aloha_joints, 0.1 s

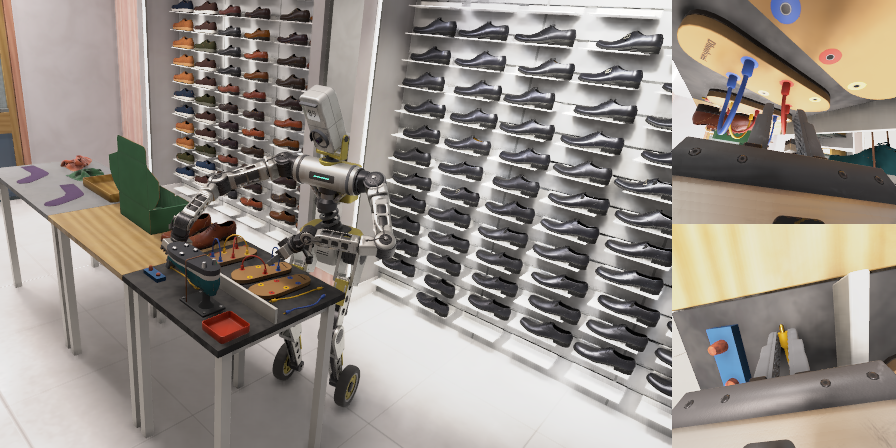R joints 64 46 -78 60 60 -75 -58, 542 -429 17, 8 -28 -96, -97 21 -15, 12. L joints 52 33 -76 110 68 -49 -16, 375 -50 85, 7 -70 -71, 100 9 1, 27. Torso joints 436. Base. Camera 1879 913 944, -85 -39 -36, -45 89 10
[0.901, 0.567, -1.333, 1.916, 1.187, -0.853, -0.285, 0.25, 1.119, 0.796, -1.369, 1.054, 1.048, -1.310, -1.005, 0.10, 0.436, 0.000, 0.000, 0.000]

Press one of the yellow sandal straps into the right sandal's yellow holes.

[0.890, 0.570, -1.331, 1.950, 1.094, -0.867, -0.181, 0.30, 1.173, 0.834, -1.400, 1.134, 1.075, -1.358, -0.975, 0.00, 0.435, 0.000, 0.000, 0.000]
